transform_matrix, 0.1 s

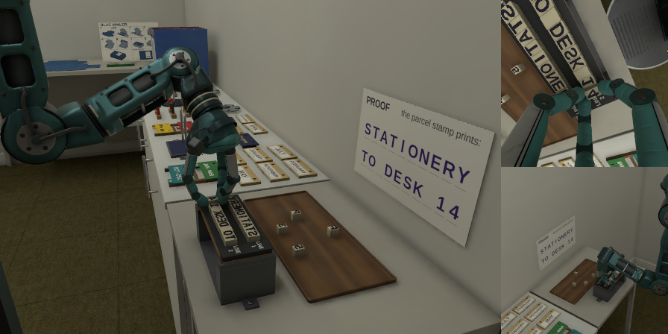R 367 -27 840, 3 -10 -99, -52 85 -11, 14, tips 0 -8 153, 25 14 154, -7 4 152. Base. Camera 236 -663 1173, 27 88 -39, 96 -29 0
matrix: -0.853 -0.521 0.034 0.367 -0.521 0.847 -0.105 -0.027 0.026 -0.107 -0.994 0.840; gripper: 0.014; thumb: 0.000 -0.008 0.153; index: 0.025 0.014 0.154; middle: -0.007 0.004 0.152
base: 0.000 0.000 0.000

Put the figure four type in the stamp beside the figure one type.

matrix: -0.850 -0.526 0.006 0.368 -0.526 0.849 -0.056 -0.027 0.025 -0.051 -0.998 0.837; gripper: 0.000; thumb: 0.000 -0.006 0.152; index: 0.018 0.011 0.151; middle: -0.004 0.002 0.150
